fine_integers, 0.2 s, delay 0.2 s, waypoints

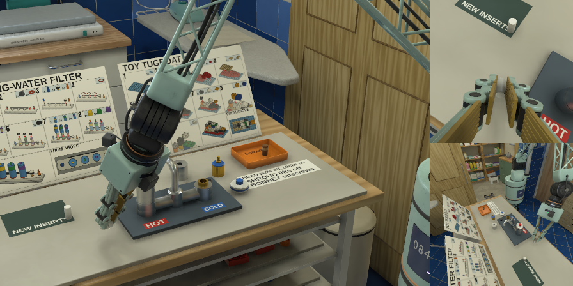R 778 -387 82, 19 -44 -88, -91 -41 1, 15. Camera 1171 810 886, -44 -78 -44, -87 49 1
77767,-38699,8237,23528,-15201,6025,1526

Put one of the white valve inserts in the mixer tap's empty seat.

77951,-38928,8437,24374,-15154,5200,41
